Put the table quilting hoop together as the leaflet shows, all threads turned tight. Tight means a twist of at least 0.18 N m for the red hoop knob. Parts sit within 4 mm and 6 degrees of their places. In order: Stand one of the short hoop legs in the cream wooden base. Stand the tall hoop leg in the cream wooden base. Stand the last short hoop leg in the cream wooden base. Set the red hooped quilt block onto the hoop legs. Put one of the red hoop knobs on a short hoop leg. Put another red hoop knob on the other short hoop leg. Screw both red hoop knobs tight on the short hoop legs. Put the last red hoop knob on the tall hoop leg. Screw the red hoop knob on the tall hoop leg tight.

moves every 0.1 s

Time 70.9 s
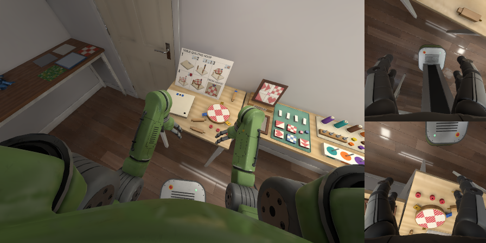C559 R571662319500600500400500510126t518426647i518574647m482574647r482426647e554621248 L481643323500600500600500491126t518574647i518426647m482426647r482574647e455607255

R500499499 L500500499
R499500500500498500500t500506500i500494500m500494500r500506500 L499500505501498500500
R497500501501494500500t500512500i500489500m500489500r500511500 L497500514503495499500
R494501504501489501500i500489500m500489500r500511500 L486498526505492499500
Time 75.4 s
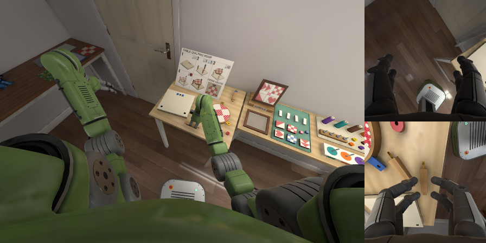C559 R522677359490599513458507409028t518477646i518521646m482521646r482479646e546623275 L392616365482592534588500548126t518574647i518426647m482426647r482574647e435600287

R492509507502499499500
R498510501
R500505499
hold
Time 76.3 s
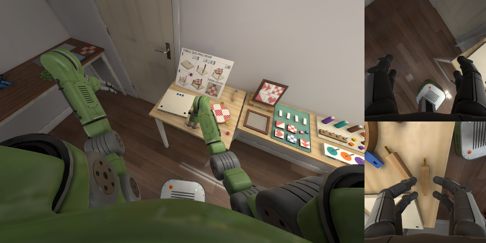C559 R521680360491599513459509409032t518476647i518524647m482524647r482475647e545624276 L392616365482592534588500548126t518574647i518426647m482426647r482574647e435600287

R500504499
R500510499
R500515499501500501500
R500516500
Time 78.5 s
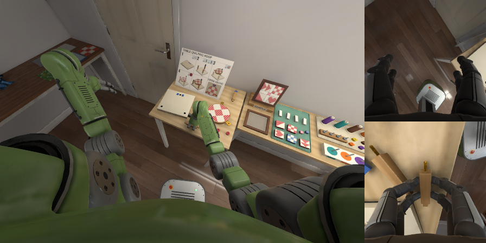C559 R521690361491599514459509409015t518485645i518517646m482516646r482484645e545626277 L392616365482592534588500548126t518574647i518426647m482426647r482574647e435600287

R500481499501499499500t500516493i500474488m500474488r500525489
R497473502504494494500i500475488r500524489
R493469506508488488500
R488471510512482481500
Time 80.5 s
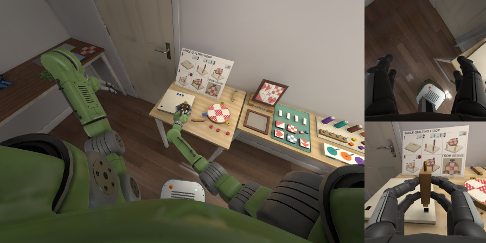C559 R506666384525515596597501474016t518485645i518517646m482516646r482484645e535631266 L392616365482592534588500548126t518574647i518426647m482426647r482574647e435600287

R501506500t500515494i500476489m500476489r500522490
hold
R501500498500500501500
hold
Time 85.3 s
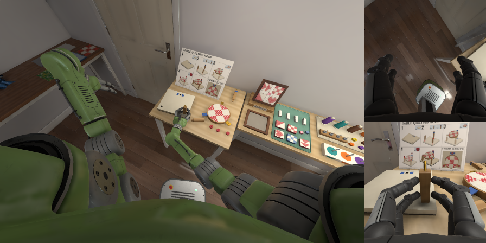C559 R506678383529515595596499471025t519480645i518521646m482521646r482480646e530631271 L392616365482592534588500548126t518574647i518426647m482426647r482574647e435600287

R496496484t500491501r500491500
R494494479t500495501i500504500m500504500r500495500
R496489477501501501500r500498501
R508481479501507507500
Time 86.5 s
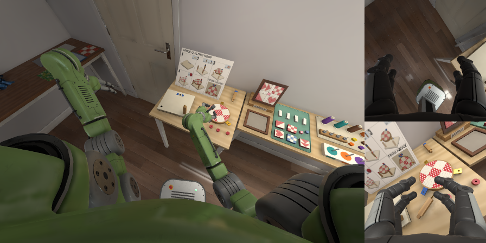C559 R548652365549560563559531425037t519473646i518527646m482526646r482473647e547628255 L392615365482592534588500548126t518574647i518426647m482426647r482574647e435600287

R564473488487513517500
R565473488488512517500
R566473487488512517500
R566474486489512516500
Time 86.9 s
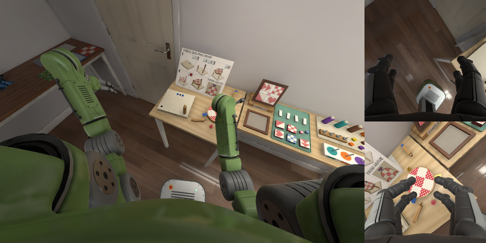C559 R573642360540580544538529412037t519473646i518527646m482526646r482473647e551622260 L392615365482592534588500548126t518574647i518426647m482426647r482574647e435600287

R565473486491511515500
R565473485493511514500
R564473484494511513500
R563474483496511512500
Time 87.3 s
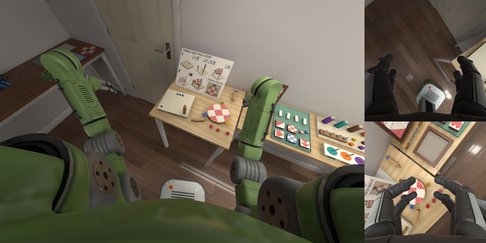C559 R599631353528591530519526405037t519473646i518527646m482526646r482473647e560613269 L392615365482592534588500548126t518574647i518426647m482426647r482574647e435600287

R562473483498511511500
R562473482500512509500
R560473482501512507500
R553476483503512504500e526478505 Le500501501
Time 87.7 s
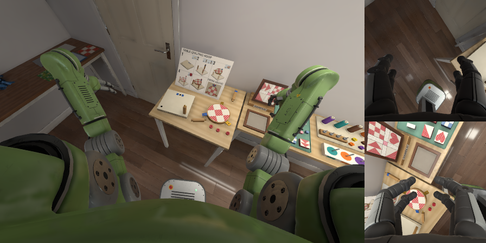C559 R624621347520594527500527404037t519473646i518527646m482526646r482473647e573603275 L392615365482592534588500548126t518574647i518426647m482426647r482574647e435600287

R544480485505511501500
R530486489505509499500
R516491493504507498500
R506494496503505498500
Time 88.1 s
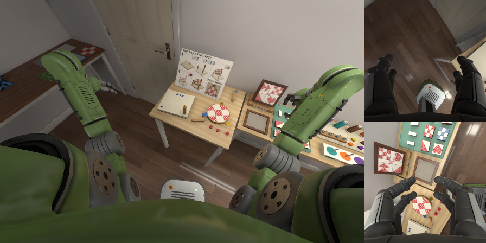C559 R635616343524592530488533406037t519473646i518527646m482526646r482473647e579600275 L392616365482592534588500548126t518574647i518426647m482426647r482574647e434601287

R501498498501502499500
hold
hold
R500500499
hold
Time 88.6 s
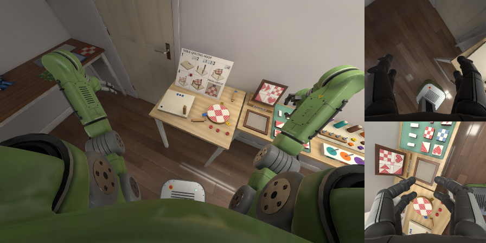C559 R635616343525592530488534407037t519473646i518527646m482526646r482473647e579600274 L392616365482592534588500548126t518574647i518426647m482426647r482574647e434601287

hold
R499500499
hold
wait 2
B502501499
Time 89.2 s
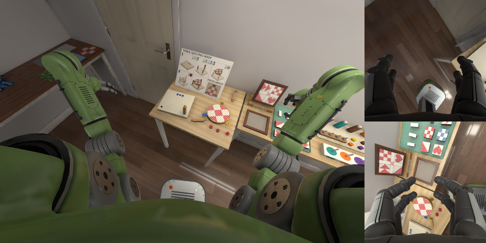C559 R635616343525592530488534407037t519473646i518527646m482526646r482473647e579601274 L392616365482592534588500548126t518574647i518426647m482426647r482574647e435601287

B506502497
B513505493
B521507488
B528510484
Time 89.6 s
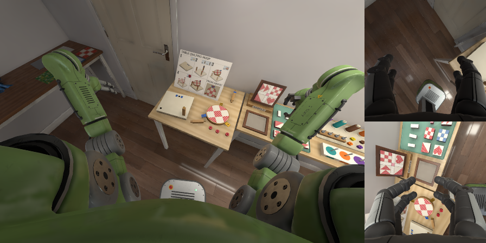C559 R635616344525592530487534407037t519473646i518527646m482526646r482473647e578601276 L392616366481592534588500548126t518574647i518426647m482426647r482574647e434601290

B535512481
B540514478
B545515475
B549516472
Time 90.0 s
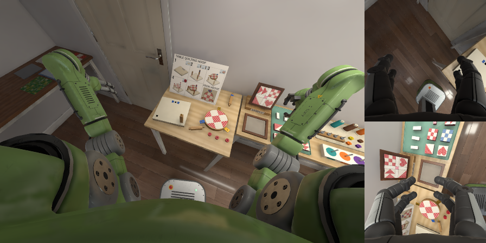C559 R635616344525592530488534407037t519473646i518527646m482526646r482473647e579601275 L392616365482592534588500548126t518574647i518426647m482426647r482574647e435601288

B553517471
B556518469
B557519468
B558519468
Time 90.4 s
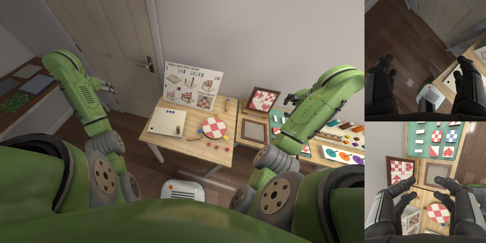C559 R635616344525592530488534407037t519473646i518527646m482526646r482473647e579601275 L392616365482592534588500548126t518574647i518426647m482426647r482574647e435601288

B558519468
B556518469
B553517470
B551516472
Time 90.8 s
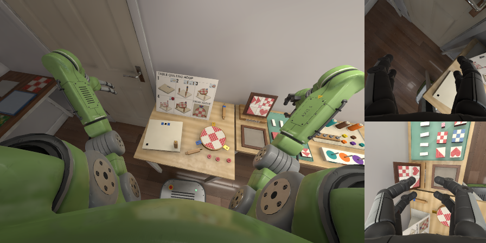C559 R635616343525592530488534407037t519473646i518527646m482526646r482473647e579601273 L392617365482592534588500548126t518574647i518426647m482426647r482574647e435601286

B547516474
B541514477
B536512480
B530510483
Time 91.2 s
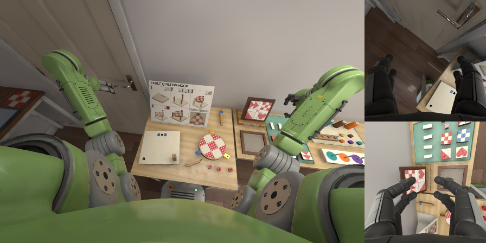C559 R635616343525592530488533407037t519473646i518527646m482526646r482473647e579601273 L392616364482592534588500548126t518574647i518426647m482426647r482574647e435601286

B523508487
B516506491
B508503495
hold
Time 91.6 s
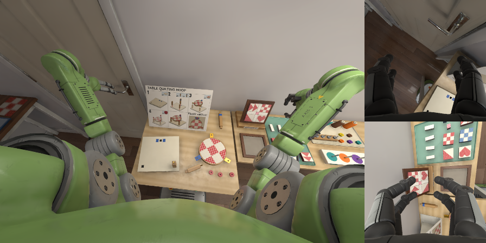C559 R635616342525592530488533407037t519473646i518527646m482526646r482473647e579601273 L392616364482592534588500548126t518574647i518426647m482426647r482574647e435601286

hold
hold
hold
hold
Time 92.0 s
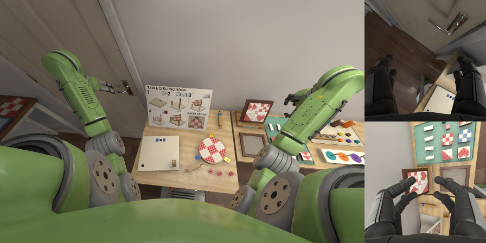C559 R635616343525592530487534407037t519473646i518527646m482526646r482473647e579601275 L392616365482592534588500548126t518574647i518426647m482426647r482574647e434601288

hold
hold
hold
hold
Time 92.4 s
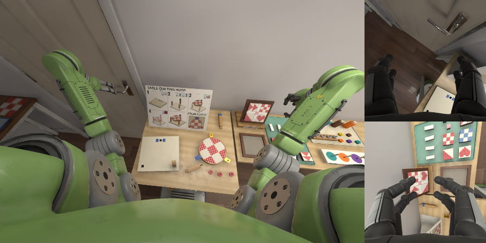C559 R635617343525592530488534407037t519473646i518527646m482526646r482473647e579601274 L392616365482592534588500548126t518574647i518426647m482426647r482574647e435601287

R498500498500491498500
R493502500498481496500
R483505502497472493500
R472507503496465491500 L500500500
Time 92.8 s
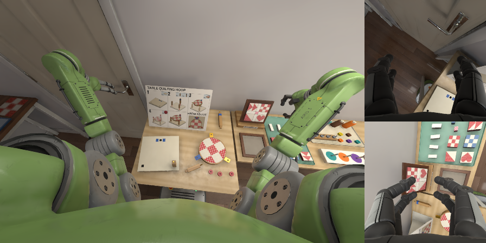C559 R632618344523592533511531406037t519473646i518527646m482526646r482473647e577602273 L392616365482592534588500548126t518574647i518426647m482426647r482574647e434601287

R463510504495462490500
R457512504493462490500
R452516506492462489500e480511493 Le500499501
R448520508491462489500
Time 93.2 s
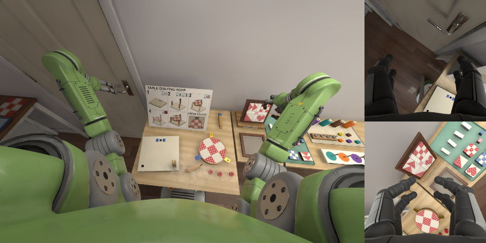C559 R615622346517592536564517425037t519473646i518527646m482526646r482473647e569605268 L392616365482592534588500548126t518574647i518426647m482426647r482574647e435600287

R447526511489464490500
R446531514487466491500
R447538516485470492500
R451541518485474494500
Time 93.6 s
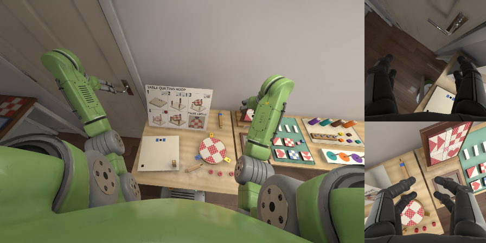C559 R592635352515595526593495463037t519473646i518527646m482526646r482473647e561606268 L392615365482592534588500548126t518574647i518426647m482426647r482574647e435600288

R458545521484479497500
R465548523483484501500
R474548522484490504500
R483546521486494506500
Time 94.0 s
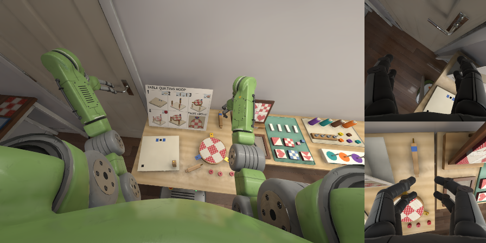C559 R577655360512599505599488489037t519473646i518527646m482526646r482473647e558606281 L392615365482592534588500548126t518574647i518426647m482426647r482574647e435600287

R491543519487498508500
R496540517489501508500
R501534513493502507500
R503529510496502506500
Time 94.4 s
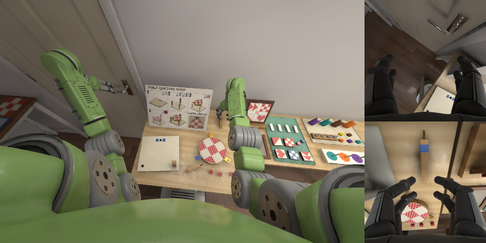C559 R573672367503599488600497492037t519473646i518527646m482526646r482473647e561604297 L392616365482592534588500548126t518574647i518426647m482426647r482574647e435600287

R504523507498502504500
R504516504
R503509502
R502505500
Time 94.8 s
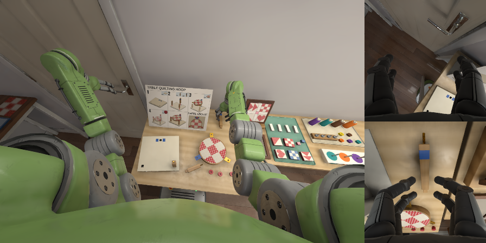C559 R574680369499599485600500491037t519473646i518527646m482526646r482473647e562603303 L392615365482592534588500548126t518574647i518426647m482426647r482574647e435600287

hold
hold
hold
hold
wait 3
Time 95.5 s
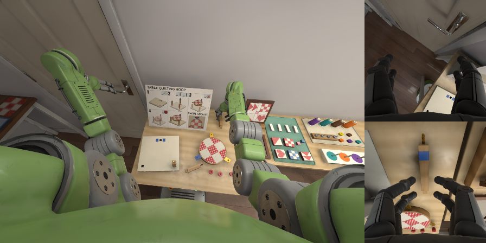C559 R574681370499599486600500491037t519473646i518527646m482526646r482473647e563604303 L392615365482592534588500548126t518574647i518426647m482426647r482574647e435600287

R500504499
R500509499
R500514499
R500516499501501501500
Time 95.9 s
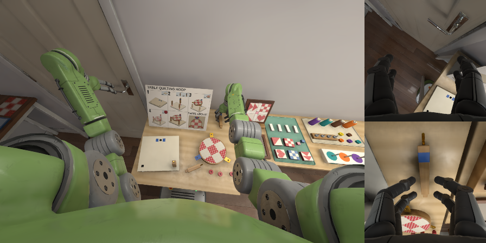C559 R574685370499599486600500491037t519473646i518527646m482526646r482473647e563605304 L392615365482592534588500548126t518574647i518426647m482426647r482574647e435600287

R500515499
R500513499
R500510498
R500506498
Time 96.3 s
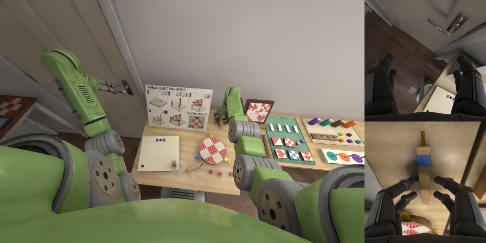C559 R574690370498599487599501490037t519473646i518527646m482526646r482473647e563606305 L392615365482592534588500548126t518574647i518426647m482426647r482574647e435600287

R500503499
hold
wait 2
Rt500502501i500498501m500498501r500503500
Rt500508501i500493501m500493501r500509500
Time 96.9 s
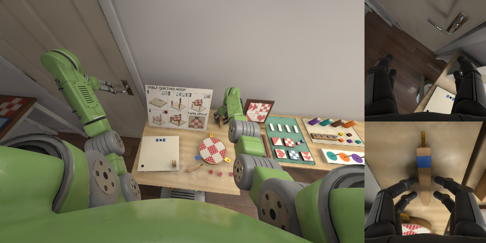C559 R574691370498599487599501490037t519474646i518526646m482526646r482473647e563606305 L392615365482592534588500548126t518574647i518426647m482426647r482574647e435600287

Rt500506500i500495500m500495500r500506500
Rt500511496i500484495m500484495r500517495
Rt500503500i500498500m500497500r500502500
R501498498t500503501i500497501m500496501r500503501
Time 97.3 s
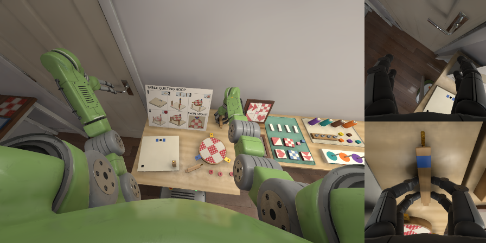C559 R574691370498599487599501490019t519482645i518517645m482518645r482483646e563606305 L392615365482592534588500548126t518574647i518426647m482426647r482574647e435600287

R501496498t500510497i500486496m500485495r500515495
R500495498t500525487i500465481m500464480r500536480
R500489499t500531480i500457470m500456469r500544468
R500481499t500525486i500464478m500463477r500537477
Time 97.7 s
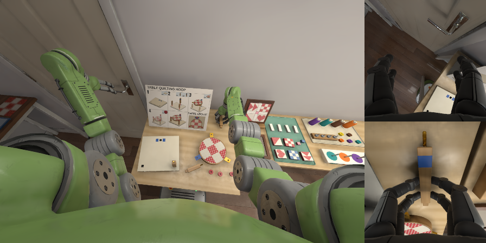C559 R574689370498599487599501490015t519485645i518516646m482516646r482485645e563606304 L392615365482592534588500548126t518574647i518426647m482426647r482574647e435600287

R498472496t500522488i500466481m500466480r500534480
R496466493500500499500
R492460490504501496500t500523487i500465479m500464478r500535479
R489457487508502494500t500524487i500464478m500463477r500536478
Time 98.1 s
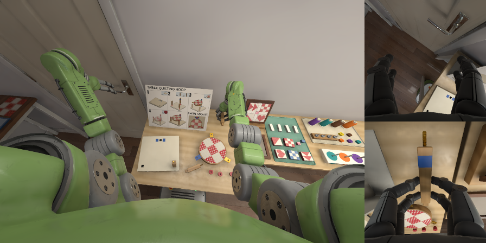C559 R572676368500599490599499489015t519485645i518516646m482516646r482485645e561605298 L392615365482592534588500548126t518574647i518426647m482426647r482574647e435600287

R486455485512502492500
R483455485514502490500t500525486i500463477m500462476r500538477
R480454485516501489500r500538476
R476451485518501488500
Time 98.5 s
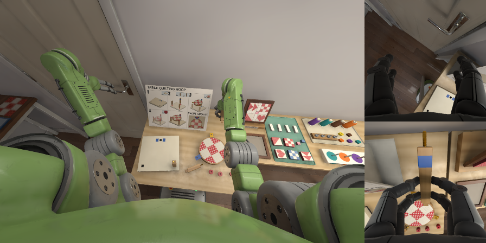C559 R566657363513599510598488486015t519485645i518516645m482516646r482485645e554609281 L392615365482592534588500548126t518574647i518426647m482426647r482574647e435600287

R471448484520500487500
R466447484522499486500i500462477
R461449485523498486500
R456453486524496487500
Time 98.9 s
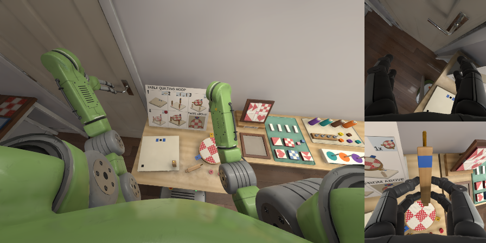C559 R553635358531587540595475481015t519485645i518516645m482516646r482485645e548611263 L392615365482592534588500548126t518574647i518426647m482426647r482574647e435600287

R451458489525494488500
R448464492525493490500
R444472497525491493500
R439480500525489495500
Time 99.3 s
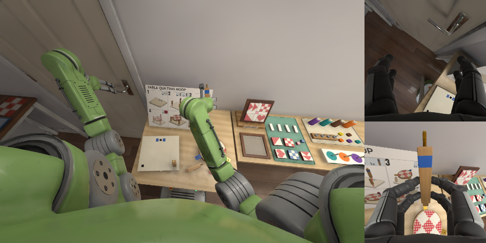C559 R531620356536562570593469480015t519485645i518516645m482516646r482485645e546615254 L392615365482592534588500548126t518574647i518426647m482426647r482574647e435600288

R437490504525487499500
R437499507524486503500
R439509510522485507500
R441516512521485511500m500461475
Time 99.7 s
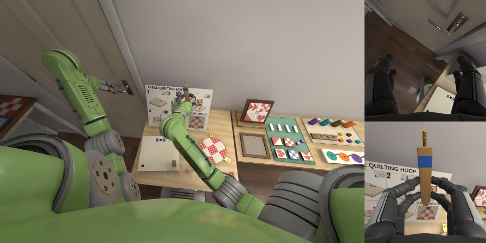C559 R505618359521536591596477487015t519485645i518516645m482516646r482485645e544622252 L392616365482592534588500548126t518574647i518426647m482426647r482574647e435600288

R451520513519486514500
R463519511516488515500
R478514507511491512500
R490507502507494508500
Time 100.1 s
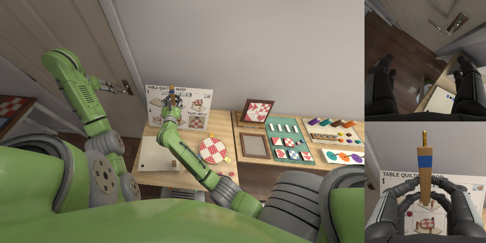C559 R488624364501516599600496499015t519485645i518516645m482516646r482485645e544628251 L392616365482592534588500548126t518574647i518426647m482426647r482574647e435600287

R498503500503497505500
hold
R501499499
hold
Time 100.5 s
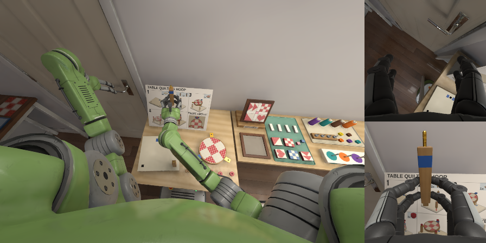C559 R487625364498514599600501502015t519485645i518516645m482516646r482485645e544629251 L392615365482592534588500548126t518574647i518426647m482426647r482574647e435600288

hold
B493502500
B481506500
B467510500
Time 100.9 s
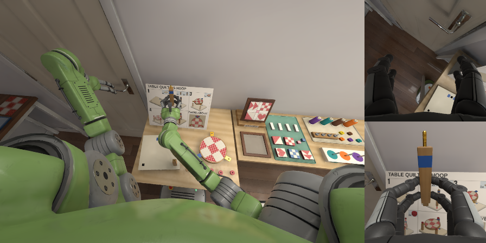C559 R487626363498515599600501502015t519485645i518516645m482516646r482485645e544629249 L392616364481593533588500548126t518574647i518426647m482426647r482574647e434600286

B456514500
B447517500
B441519499
R499500499 B438519499
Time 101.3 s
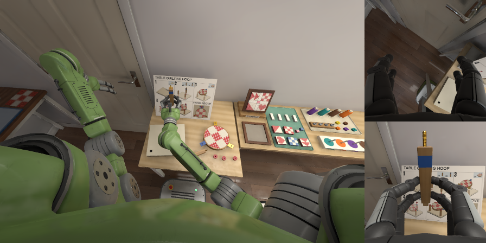C559 R487624364498514599600500502015t519485645i518516645m482516646r482485645e546629254 L392615365482592534588500548126t518574647i518426647m482426647r482574647e437600290

B439519500
R503501503500500500500 B443517500
B451515500
B461512500
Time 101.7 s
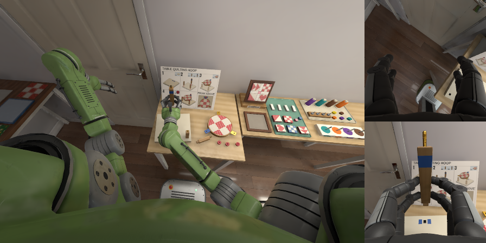C559 R488625365498513599600500502015t519485645i518516645m482516646r482485645e546629254 L393615366482592534588500548126t518574647i518426647m482426647r482574647e437600291

B473509500
B486504500
hold
hold
